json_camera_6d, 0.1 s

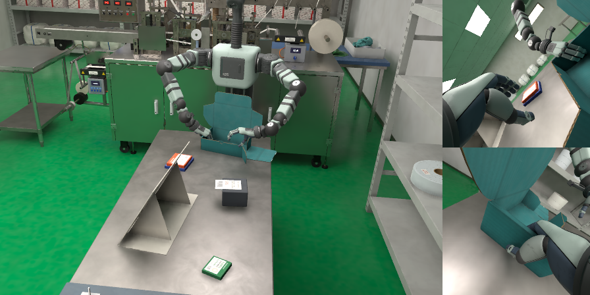R -84 -40 2343, 11 72 69, 96 11 -26, 3, tips 17 34 102, 18 50 104, 4 49 103, -11 49 101. L 69 -31 2097, -60 69 39, 79 58 20, 54, tips 12 -6 105, 18 -73 106, 3 -72 106, -11 -73 102. Base. Camera 1814, 3 -90 -44
{"right": {"position": [-0.084, -0.040, 2.343], "rotation": [0.265, -0.687, 0.677, 0.958, 0.109, -0.265], "gripper": 0.003, "thumb": [0.017, 0.034, 0.102], "index": [0.018, 0.050, 0.104], "middle": [0.004, 0.049, 0.103], "ring": [-0.011, 0.049, 0.101]}, "left": {"position": [0.069, -0.031, 2.097], "rotation": [0.093, -0.430, 0.898, 0.791, 0.580, 0.196], "gripper": 0.054, "thumb": [0.012, -0.006, 0.105], "index": [0.018, -0.073, 0.106], "middle": [0.003, -0.072, 0.106], "ring": [-0.011, -0.073, 0.102]}, "base": [0.000, 0.000, 0.000]}

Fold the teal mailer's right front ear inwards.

{"right": {"position": [-0.085, -0.030, 2.354], "rotation": [0.271, -0.697, 0.664, 0.958, 0.124, -0.260], "gripper": 0.001, "thumb": [0.018, 0.061, 0.086], "index": [0.017, 0.032, 0.096], "middle": [0.004, 0.043, 0.100], "ring": [-0.010, 0.048, 0.100]}, "left": {"position": [0.078, 0.002, 2.112], "rotation": [0.041, -0.434, 0.900, 0.794, 0.561, 0.234], "gripper": 0.054, "thumb": [0.013, -0.006, 0.105], "index": [0.018, -0.072, 0.106], "middle": [0.003, -0.073, 0.106], "ring": [-0.011, -0.073, 0.102]}, "base": [0.000, 0.000, 0.000]}
